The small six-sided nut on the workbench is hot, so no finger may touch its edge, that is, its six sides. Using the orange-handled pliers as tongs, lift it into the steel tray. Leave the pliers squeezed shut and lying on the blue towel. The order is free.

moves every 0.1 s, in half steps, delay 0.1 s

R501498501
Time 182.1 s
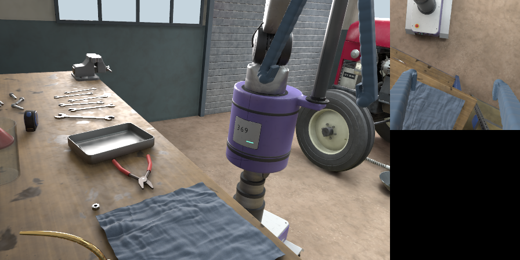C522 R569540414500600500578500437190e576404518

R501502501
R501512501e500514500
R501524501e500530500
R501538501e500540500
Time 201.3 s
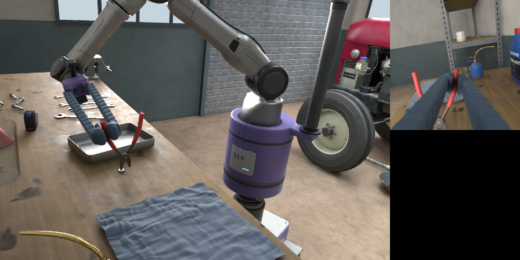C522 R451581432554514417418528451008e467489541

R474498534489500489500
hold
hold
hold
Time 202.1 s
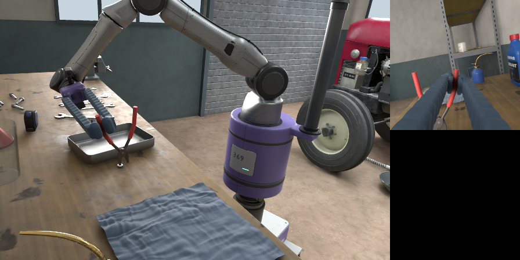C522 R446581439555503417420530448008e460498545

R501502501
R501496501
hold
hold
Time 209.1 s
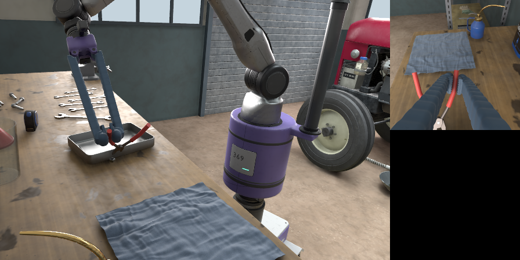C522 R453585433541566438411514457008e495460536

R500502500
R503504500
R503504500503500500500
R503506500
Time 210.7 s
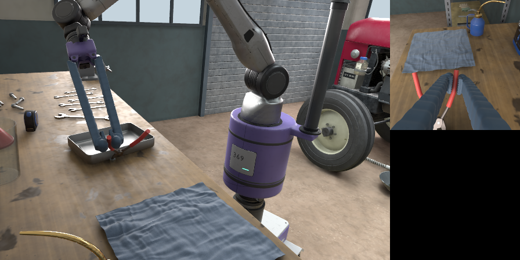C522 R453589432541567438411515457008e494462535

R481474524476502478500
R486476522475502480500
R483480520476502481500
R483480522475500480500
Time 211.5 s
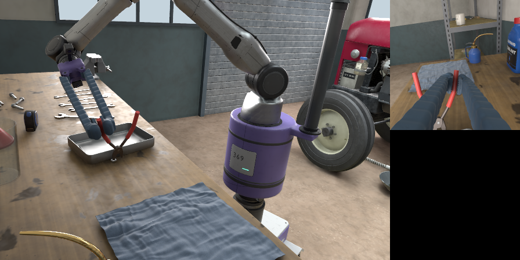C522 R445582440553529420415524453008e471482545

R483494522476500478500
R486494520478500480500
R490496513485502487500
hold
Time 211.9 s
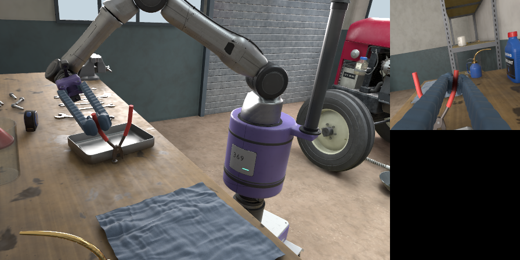C522 R441581444555507417419528448008e459498548

hold
hold
hold
R503498503
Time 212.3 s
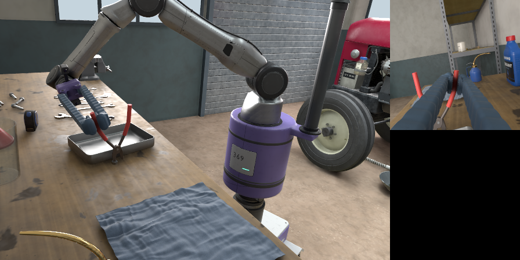C522 R441581444555504417419528448008e458500548

R503502503
R501504501
R501496501
hold
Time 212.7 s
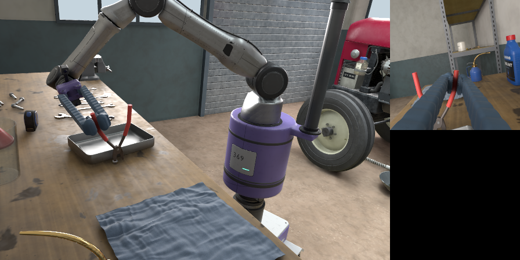C522 R441581445555504417420529448008e458500548

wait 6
R501498501
hold
R501500501
R503502500
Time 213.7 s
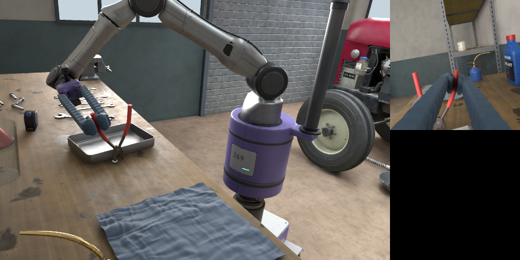C522 R441581445555504417420529448008e458500548

hold
R501496501500500500500
hold
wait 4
R510500487511500509500
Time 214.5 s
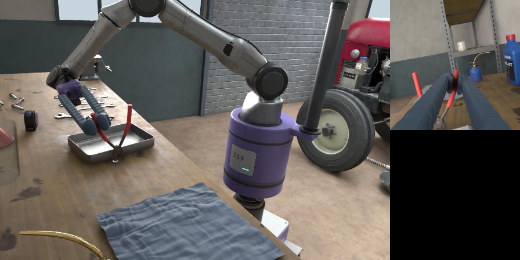C522 R441581445555504417420529448008e458500548

R519502473522498517500
R526502469528498523500
R522506473525500523500
R522506476524500522500
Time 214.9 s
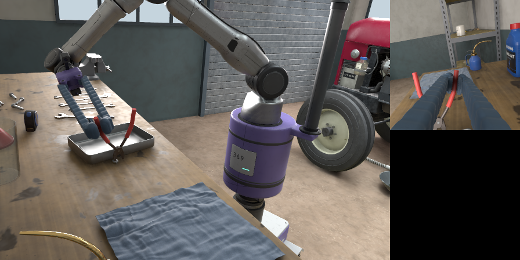C522 R445582439554524420417527452008e466488545

R519510476525498520500
R520512478525498520500
R519512479524498522500
R519514479522498520500
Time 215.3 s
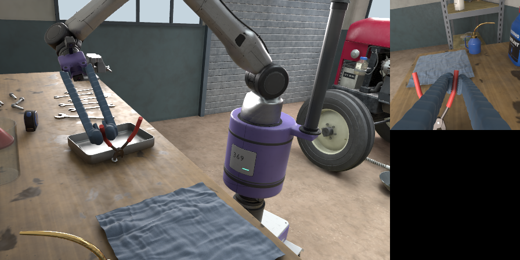C522 R449585434550547427413523456008e479474541

R517516480524500519500
R517518480525500520500
R517518483525498520500
R513520485527498519500
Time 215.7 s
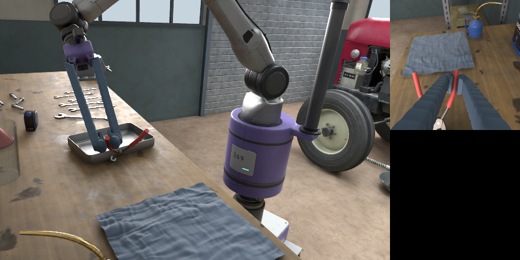C522 R453589430541567439411517458008e492464535

R512522486525500517500
R511522489524502522500
R511520492521502524500
R509520492519504526500
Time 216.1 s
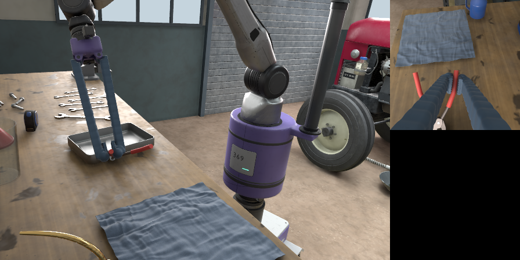C522 R455595427530583453409510461008e503457528

R507522493521504524500
R509524494521502524500
R507524496521502524500
R506522497519504523500
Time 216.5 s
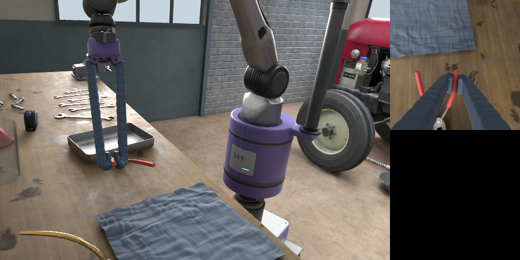C522 R457601425512593465407498463008e516451523

R504520496518504521500
R503520497517502520500
R501518499515502519500
R501518501515502519500
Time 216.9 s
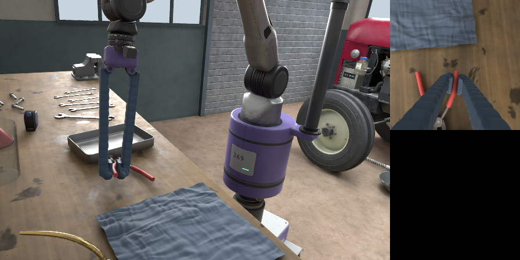C522 R457607424496597477408487464008e525449517

R501518501515500519500
R500512500510500513500
hold
hold
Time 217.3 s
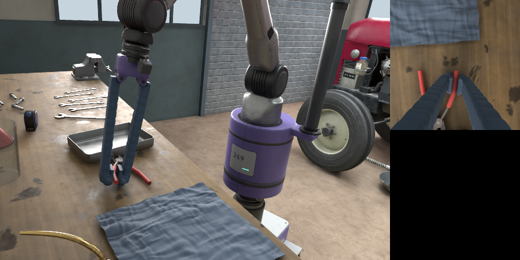C522 R458610424485598486409481463008e531450511

R501500504507498490500
R503502503516498482500
R500504500519498485500
R500500500517498495500
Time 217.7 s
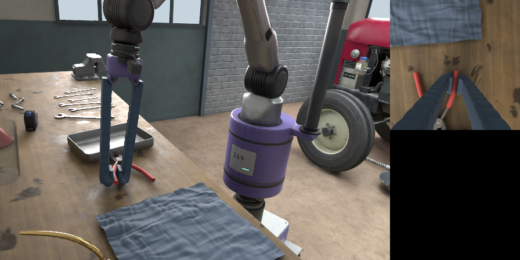C522 R457611424494600493408491461008e526454508

R501492504517498503500
R499492504518500507500
R499496504524502507500
R497494506528502506500
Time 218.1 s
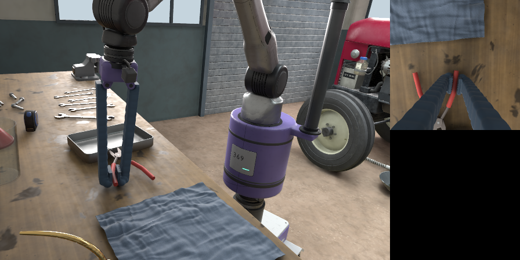C522 R457611425492599506408495460008e524460499

R496494510531502506500
R493492513530502508500
R494482511518502507500
R494466511507500504500
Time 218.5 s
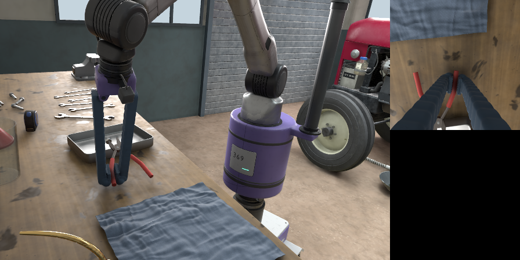C522 R456610426488595527408499461008e523471485

R488442525501496501500
R485432534500492500500
R498452535503482500500
R517478531503472500500
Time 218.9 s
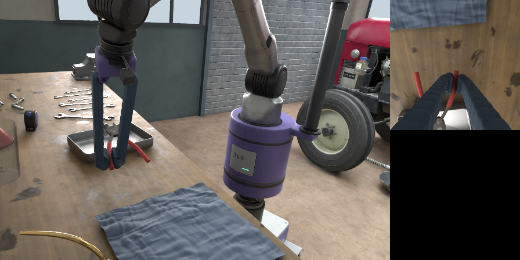C522 R453600432485595527410498457008e525468489

R528494529503466500500
R529492533503466500500
R526492533501468499500
R525494531501470499500
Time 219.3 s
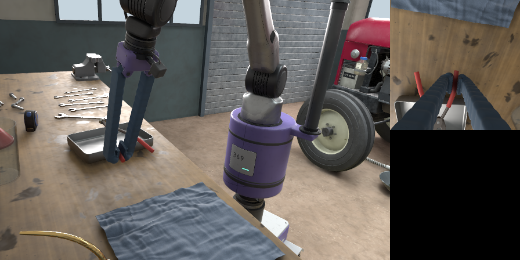C522 R458599438477595522424497435008e533457498

R522494531501470499500
R521492533500468500500
R519490537500468500500
R519490540497468500500
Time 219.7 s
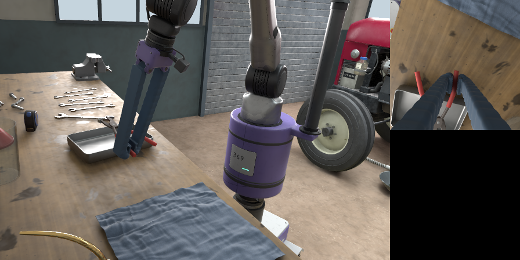C522 R463599445472595515442496419008e541448509

R516492540499468499500
R514492540500468500500
R509492541500468500500
R508492543500468500500
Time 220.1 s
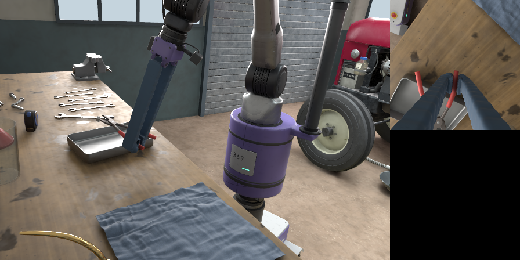C522 R465598453469595504464493407008e547439523

R506490544500468500500
R505492543500468500500
R504492544497468500500
R499492545499468499500
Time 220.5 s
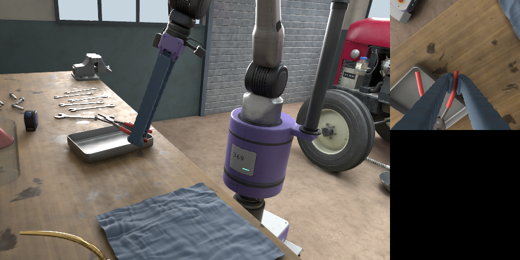C522 R466597462469595494489490401008e552434536

R496492545500468500500
R497494542500468500500
R494494540501470501500
R491492539501472501500
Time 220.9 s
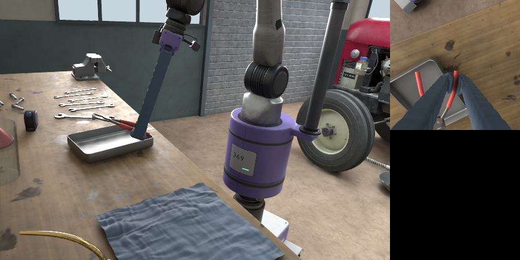C522 R465597471472595483513486402008e555431548

R490494538503472500500
R488494537500472500500
R485492537500472500500
R481494538501472501500
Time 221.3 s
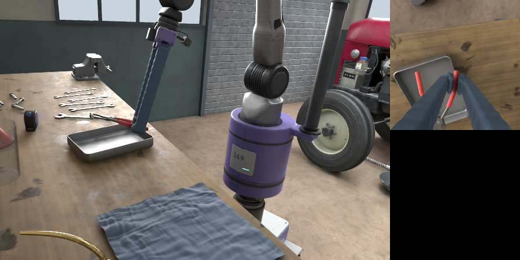C522 R462596479477595477533485407008e555430554

R480496536503472503500
R481496532503474503500
R485494525503480503500
R490496518503488503500
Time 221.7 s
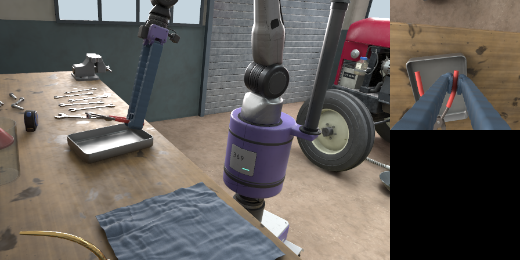C522 R458596486483595472551485416008e552430557

R496498510500494503500
R499496504
R500494503500498503500
hold
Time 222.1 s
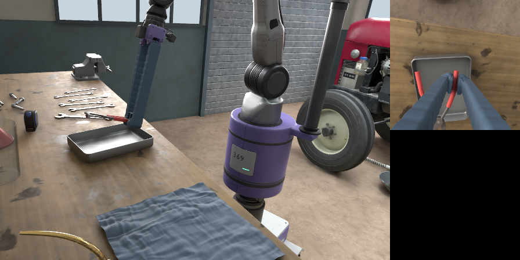C522 R457596488483594472555485418008e550430557

R501496501
R503498500
R507500496
R510506496503502503500
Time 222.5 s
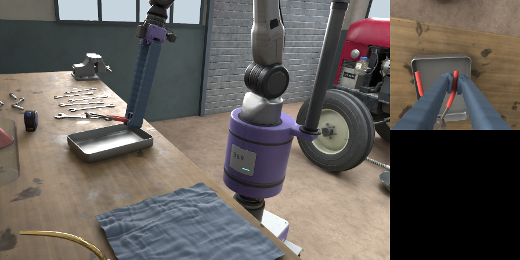C522 R457596488483594472556486418008e551430557

R507522499508504509500
R501536499514506514500
R500538497517508514500
R500536497517506512500
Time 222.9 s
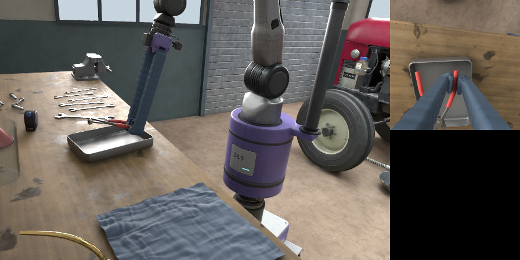C522 R458603487476595480553495415008e551430554

R500530500513504504500
R503522503511502495500
R504512507513500485500
R504506507514498478500
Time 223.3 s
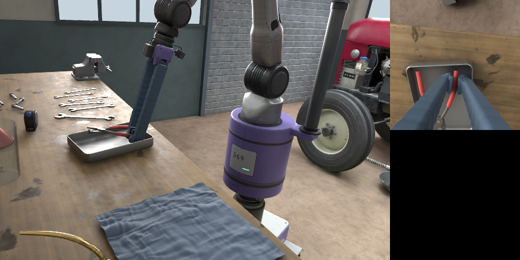C522 R459609487476597491551504414008e547433547

R504502504515498472500
R501498501515500472500
R499496499512500478500
R497496497507500482500
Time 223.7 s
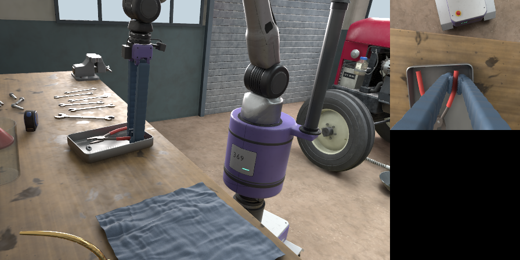C522 R459610487498600502552503415008e533439538

R494484497510500482500
R492470494517500478500
R487460490523500475500
R486456488523500475500
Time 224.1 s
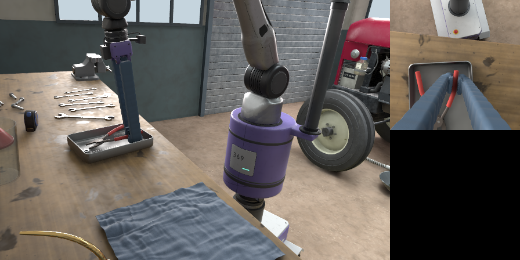C522 R458606486514598513552504415008e520447530

R487456487522498476500
R486458486522498476500
R483460486522500476500
R483464486522500476500
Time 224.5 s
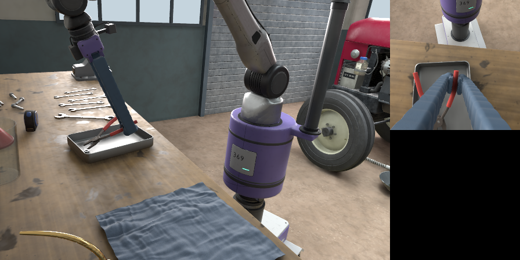C522 R454598483532590529554508416008e504463516

R486470488517500480500
R490482493511500489500
R496488499
R499488499
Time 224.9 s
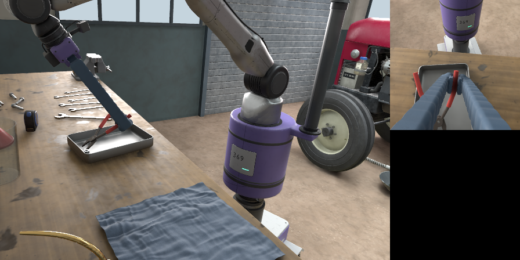C522 R451593480543582538555510417008e490481505

R499484499
R500478500
R504470513
R512460538496500507500
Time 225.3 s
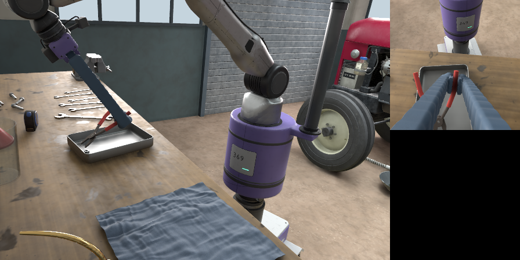C522 R451590480542582538555510417008e490482504

R515462547493500510500
R511474528
hold
hold
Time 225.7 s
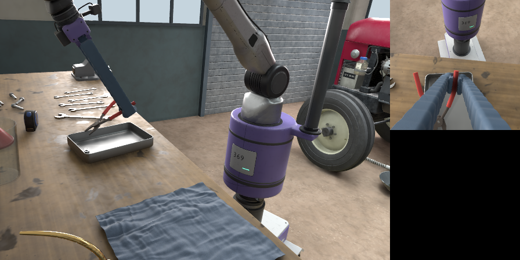C522 R453585487539586534554509416008e497470513

hold
R514488486497500503500
R527484465494500506500
R543490444493498507500
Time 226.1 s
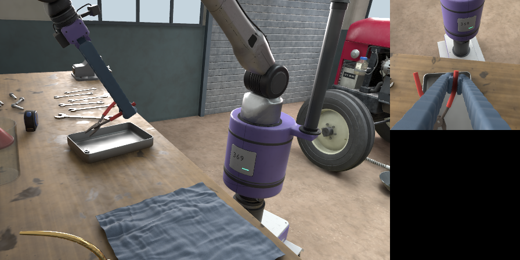C522 R455584484539585535554509417008e497470512

R553500429491498508500
R559508417489500508500
R562508415489500508500
R561508419489500508500
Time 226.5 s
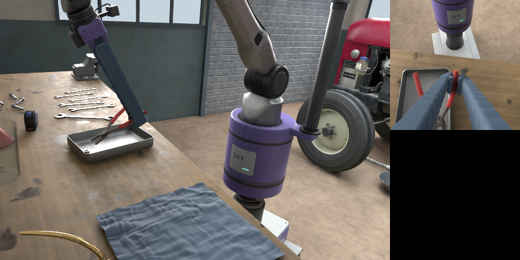C522 R466586468533589530556507417008e507465508

R561508419487500507500
R561506419487500507500
R563508416486500508500
R562508417487500510500
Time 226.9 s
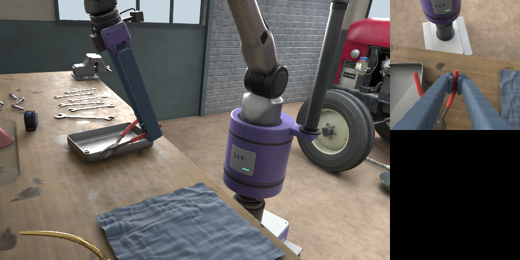C522 R480588450528593524556504417008e517461504

R559508420487500507500
R558510422487500507500
R558514422487500507500
R559516420487498507500
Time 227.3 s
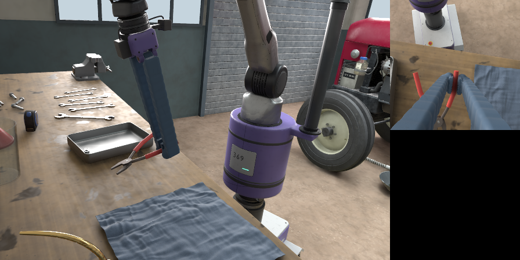C522 R493592433523596517557501418008e527458500

R559516417487498507500
R561518416487500507500
R561516419487500507500
R559516420487498507500
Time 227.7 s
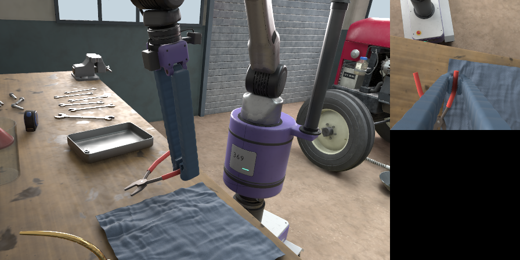C522 R506597415518598510558498419008e536457495

R561518419487498507500
R559520420487500507500
R555522424487498507500
R546526436489498505500
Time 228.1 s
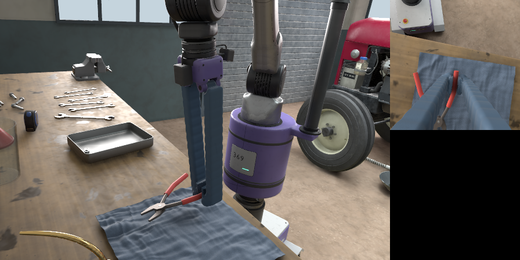C522 R519602398513599502559494420008e544459490

R538530450490500504500
R525526468
R513518485496500501500
R506512494
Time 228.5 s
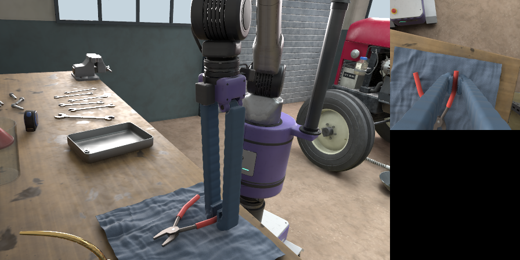C522 R526608388510599497560492421008e548461485

R501508499
R500502503
R500500503500500500514
hold
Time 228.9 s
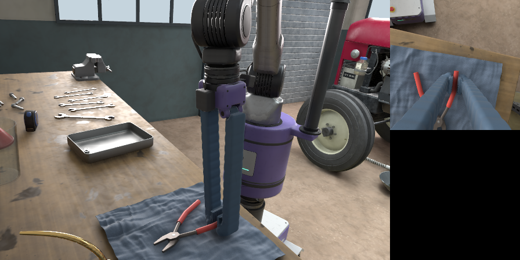C522 R526611388510599497560491421008e548461484

hold
hold
R503494503499500501512
R501480501
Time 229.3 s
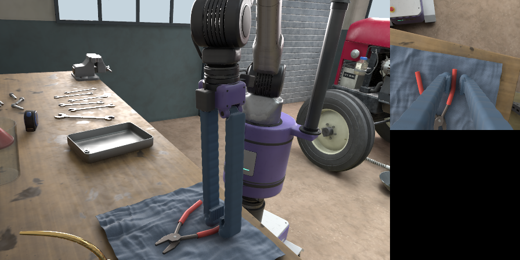C522 R527611388511599497560491421027e548462484

R499468504500498500530
R484474507501492504500
R470490512503486509540
R464498515503484509530
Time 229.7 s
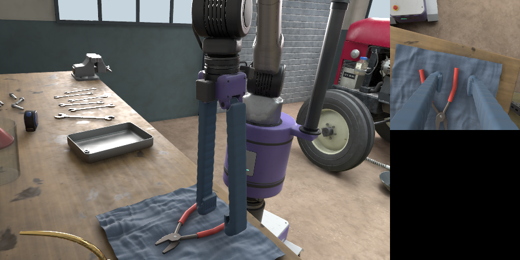C522 R524607389508600497564492423069e549460486

R463500516503484509540
R463498516503484511531
R467498515503484511500
R479496510
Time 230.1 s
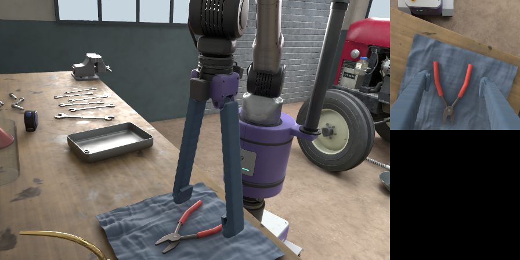C522 R516607392502600500573498431125e548460486

hold
hold
hold
R506510503
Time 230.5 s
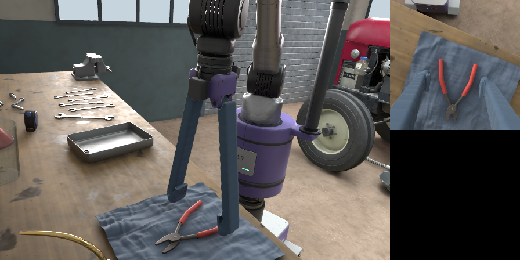C522 R514607392500600500574500433125e548460486

R508522506500500500493
R506522506
R503514503500500500473
hold
